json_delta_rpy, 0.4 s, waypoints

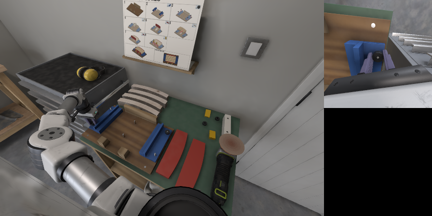R 539 607 43, 0 0 -100, -24 97 0, 29. Base. Head 22 45. Camera 246 31 665, 66 27 -71, 37 -93 0

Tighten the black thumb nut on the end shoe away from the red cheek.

{"arm": {"position": {"x": -0.1, "y": 0.1, "z": 0.1}, "rotation": {"roll": 0.4, "pitch": -0.3, "yaw": -51.0}, "grip": 0.17}, "base": {"forward": -0.1, "left": 0.1, "turn_left": 0.0}, "head": {"pan": -0.1, "tilt": 0.0}}
